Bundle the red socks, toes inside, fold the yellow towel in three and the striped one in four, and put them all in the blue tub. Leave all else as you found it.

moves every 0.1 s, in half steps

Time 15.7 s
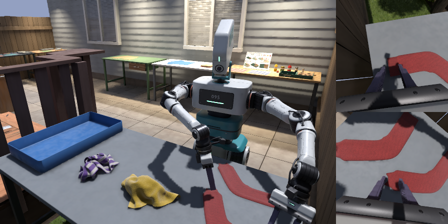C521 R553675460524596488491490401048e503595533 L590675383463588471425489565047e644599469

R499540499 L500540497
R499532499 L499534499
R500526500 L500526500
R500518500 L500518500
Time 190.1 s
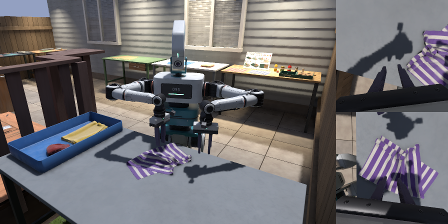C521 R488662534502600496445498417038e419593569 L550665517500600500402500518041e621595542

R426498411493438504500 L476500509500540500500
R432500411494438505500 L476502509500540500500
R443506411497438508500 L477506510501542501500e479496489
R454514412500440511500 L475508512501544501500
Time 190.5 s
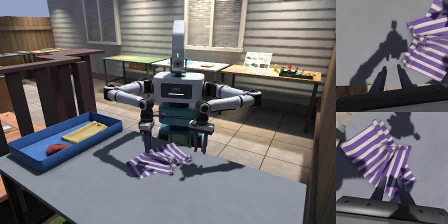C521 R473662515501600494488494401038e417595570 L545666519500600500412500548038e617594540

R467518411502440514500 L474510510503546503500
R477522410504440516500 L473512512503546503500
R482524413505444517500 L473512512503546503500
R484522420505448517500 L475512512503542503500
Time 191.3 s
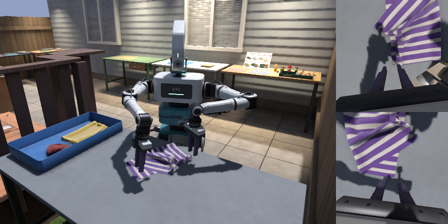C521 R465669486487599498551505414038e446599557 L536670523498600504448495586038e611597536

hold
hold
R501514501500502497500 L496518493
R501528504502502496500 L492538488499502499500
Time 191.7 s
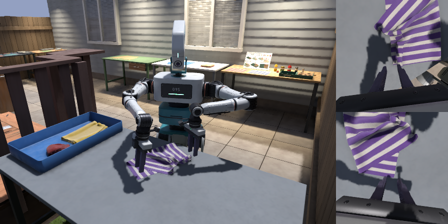C521 R465670486487599497551505414038e446600557 L536670523497600504448495586038e610598536

R500538503503502494500 L491548490
R500538503502502496500 L492548491499502501500
R500528503 L497538494
R499516501 L500524500
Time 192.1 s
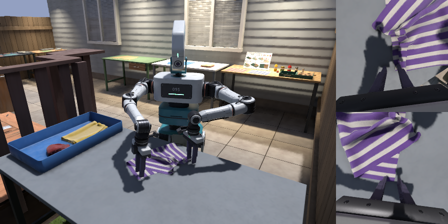C521 R465678487490599499550504414038e445604558 L534681521498600504450496586038e608602535

R500510500 L499510501
R500506500 L496502504
R500504500 L494500511
R500504500 L491500517
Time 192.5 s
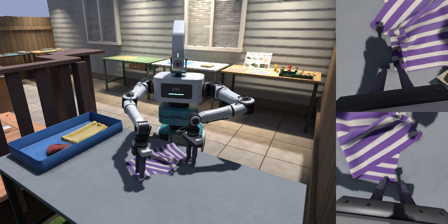C521 R465680487490599499550504414038e445605558 L534682522498600503450496586038e608603535

R500504500 L488500519
R500504500 L489500518
L494500511
hold
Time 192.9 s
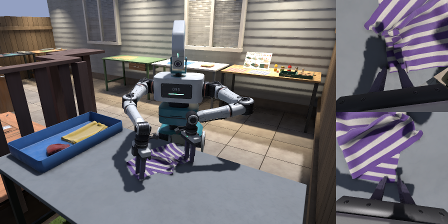C521 R465680487490599499550504414038e446605558 L531682525498600503450496586038e607603535

hold
R500508500 L500504500
R500516500 L500508500
R500520500 L500512500e496496498
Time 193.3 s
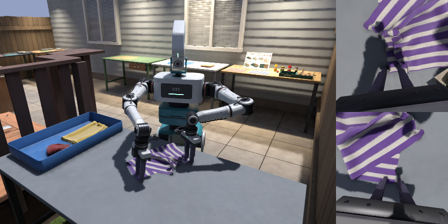C521 R465682487490599499550504414038e446606558 L531683525498600503450496586038e606604535

R500516500501500499481 L500510500500500500481e496496498
R497512506 L497512506
R492512512501500501462 L494512511503500500462
R489512518 L489512518
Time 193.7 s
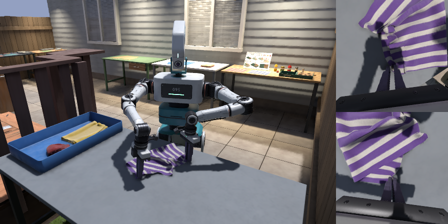C521 R464683488490600498550504414002e444606558 L530683527497600504450496586003e605603534

R492512515 L494512514
R494512511
L498510507
L500510506
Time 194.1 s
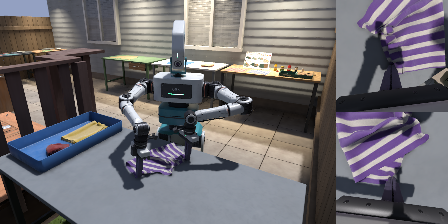C521 R463683489490600498550503414002e440606559 L530683528498600503449496586002e605603534

hold
hold
R497492503501500499500 L503492503501502499500
R500470500502502496500 L506468500499502499500
R504430496502502493500 L507430493496502498500
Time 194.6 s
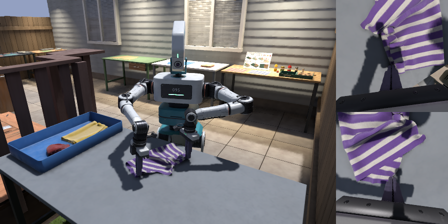C521 R463678490493600499549503413002e439605559 L530678528498600502450497587002e605601534

R510400493500502492500 L510400491496502498500
R512386492496502490500 L513386488494504500500
R515382489492504488500 L518382487490504501500
R519380488485504489500 L521380481484502506500
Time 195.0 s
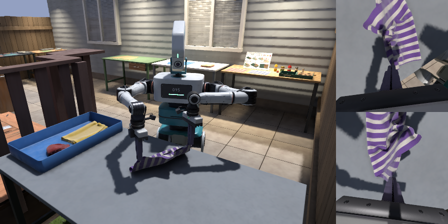C521 R466653487500600495548495412002e438594560 L533653525497600496452502588002e609591537

R520382487478502491500 L525382477480502510500e548448532
R523384484473502492500 L528384474477504513500
R523384481472504493500 L528384474475504515500
R523384481471504492500 L528384474475502515500
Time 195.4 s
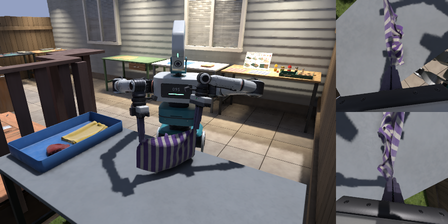C521 R471627484506597475545475414002e432582564 L540627519486596478453513587002e620581544

R525384483471502492500 L528384474475502515500
R523384481472502490500 L528384474475502515500
R526384478471502489500 L529384473474502513500e530476535
R526384478469502490500 L531384472473502512500e520474531
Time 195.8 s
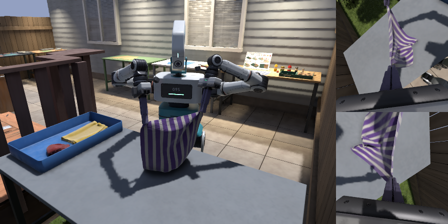C521 R476604480511590457541456420002e431572568 L545604514476590463453523585002e628576552

R528384477469500490500 L529384473473500509500e516476526
R529384476468500489500 L529386473471498507500
R529386476468500489500 L531386472471498507500
R529390476469500490500 L529390473473498509500
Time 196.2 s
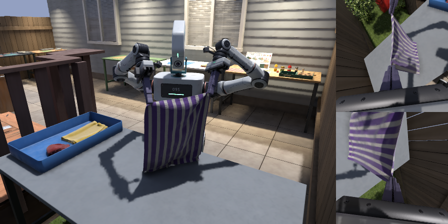C521 R483575475518574435536433435002e433565571 L553575508470577443450538578002e630571557

R528398477472500490500 L527398476474498507500
R519422482478500491500 L521424481480498505500
R512450489485500495500 L513450488489500502500
R505476493492500497500 L505476493494500503500
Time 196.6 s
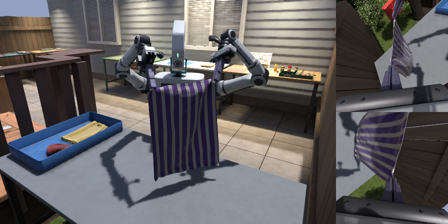C521 R487561472522563426533424444002e436560572 L557561505468568435449546573002e630568559

hold
hold
hold
hold
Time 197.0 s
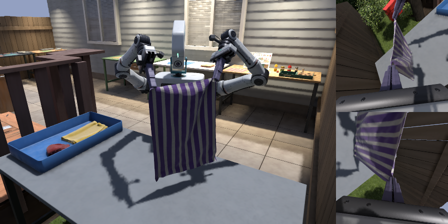C521 R487560471522562425532423445002e436560572 L557560504467567434448546572002e630568559

hold
hold
hold
hold
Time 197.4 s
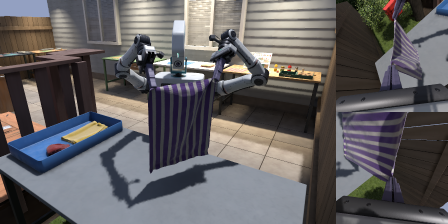C521 R487560471522562425532423445002e436560572 L557560504467568434448546572002e630568559

hold
L500500500499500499500
hold
hold
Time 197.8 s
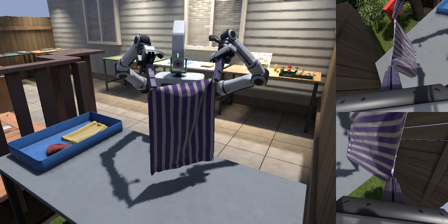C521 R487560471522562425532423445002e436560572 L557560504468567434449546572002e630568559

hold
hold
hold
hold
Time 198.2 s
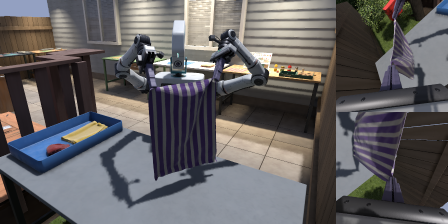C521 R487560471522562425532423445002e436560572 L557560504468567434449546572002e630568559

hold
hold
hold
hold
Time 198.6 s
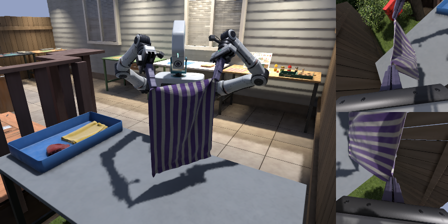C521 R487560471522562425532423445002e436560572 L557560504468567434449546572002e630568559

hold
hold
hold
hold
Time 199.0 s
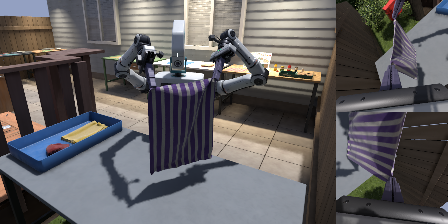C521 R487560471522562425532423445002e436560572 L557560504468567434449546572002e630568559

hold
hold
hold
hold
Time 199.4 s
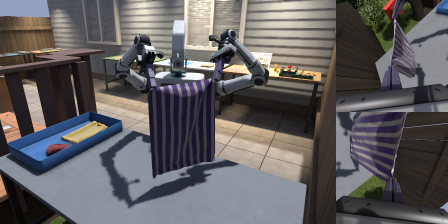C521 R487560471522562425532423445002e436560572 L557560504468567434449546572002e630568559

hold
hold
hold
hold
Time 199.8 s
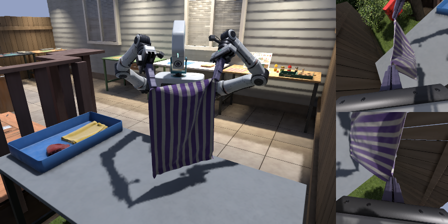C521 R487560471522562425532423445002e436560572 L557560504468567434449546572002e630568559

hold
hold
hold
B500500498
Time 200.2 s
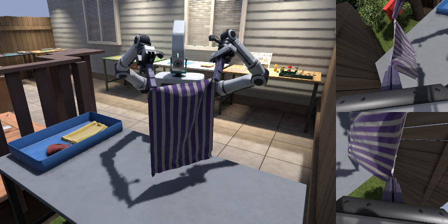C521 R487560471522562425532423445002e436560572 L557560504468567434449546572002e630568559

B500500489
B500500474
R496500501 B500500459
B501500446
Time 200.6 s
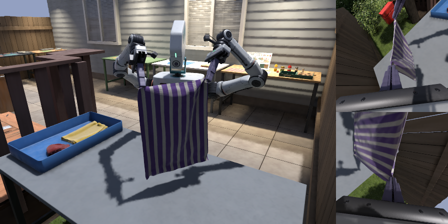C521 R472560475515562423527423442002e431560579 L545560502462567437455546577002e625568551

L497498500 B501500437
R499500501 L497500500 B500500432
R499500501 B500500432
B500500435
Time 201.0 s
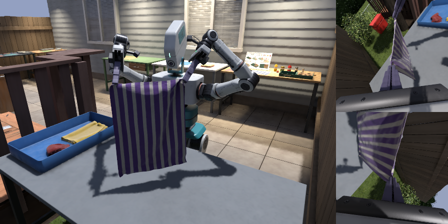C521 R440560489499562422514423438002e422560598 L517560500450567446472547584002e606568532

B501500443
R501500499 B501500454
B500500468
R504500499 L503498500 B500500483
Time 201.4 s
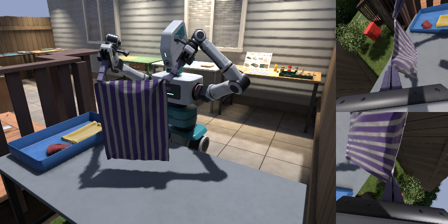C521 R423560500490562422507423437002e418560613 L501560501444568452482547587002e590568521

R506498497 L506498500
hold
hold
hold
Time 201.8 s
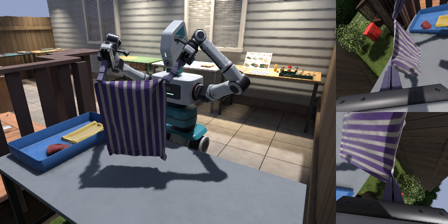C521 R423560500489562423506423437002e418560613 L500560501443567453483547587002e590568520

hold
hold
hold
hold
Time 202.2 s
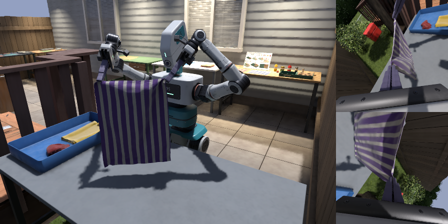C521 R423560500489562423506423437002e418560614 L500560501443567453483547587002e590568520

hold
hold
hold
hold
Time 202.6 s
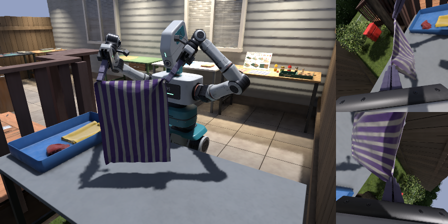C521 R423560500489562423506423437002e418560614 L500560501443567453483547587002e590568520

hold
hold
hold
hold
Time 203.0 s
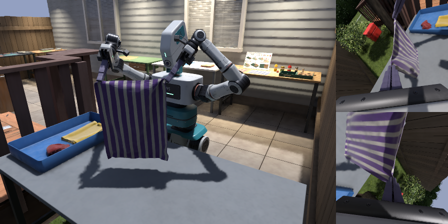C521 R423560500489562423506423437002e418560614 L500560501443567453483547587002e590568520

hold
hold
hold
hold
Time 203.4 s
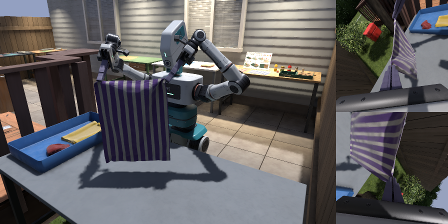C521 R423560500489562423506423437002e418560614 L500560501443567453483547587002e590568520

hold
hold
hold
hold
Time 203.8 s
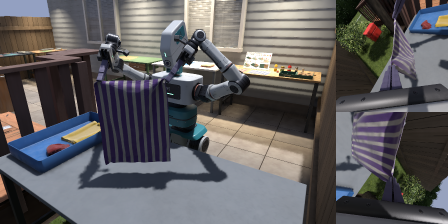C521 R423560500489562423506423437002e418560614 L500560501443567453483547587002e590568520

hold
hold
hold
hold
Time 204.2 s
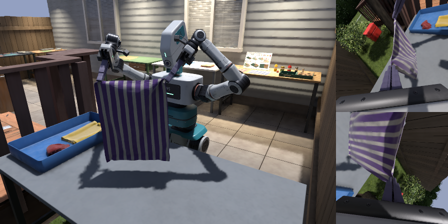C521 R423560500489562423506423437002e418560614 L500560501443567453483547587002e590568520

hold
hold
R501516499504500499500 L501516499501500499500
R503534497510500499500 L503536497504500496500
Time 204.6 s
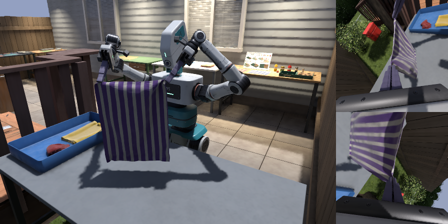C521 R423562500489564424506424435002e418560613 L500562501444568453483546587002e590569520

R504560499517500498500 L504560499507500493500
R505576509521500497500 L505576509510502491500
R503576533521500497500 L503576533515504489500
R500566559520500498500 L500566559522504491500
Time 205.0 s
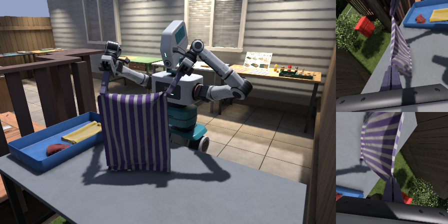C521 R424578505490575434505434425002e417564612 L501578506448576461487539591002e593574519

R498548583516500499500 L499548582530508494500
R499534596511500500500 L500532595536510497500
R500528600510500499500 L499526599537510496500e497496500
R499530599510500499500 L499530599536510492500e492492500
